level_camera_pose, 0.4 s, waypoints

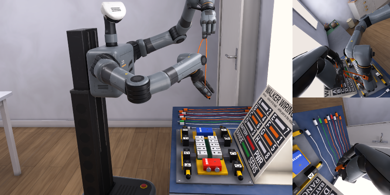R 289 411 1308, 60 76 -26, 9 26 96, 0, tips 13 39 121, 24 58 125, 6 52 123, -13 50 121. L 275 137 1323, 0 100 -1, 8 1 100, 0, tips 16 -40 108, 24 -50 109, 6 -45 64, -14 -42 56. Base. Camera 623, -1 30 95, 100 5 0
R572603577560576474509526596000t500500500i500500500m500500500r500500500 L569534581500600499508501600000t500500500i500500500m500500500r500500500 B500500500

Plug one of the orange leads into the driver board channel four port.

Rt508524490i498477489m500495498r500499500 Lt502490493i499510492
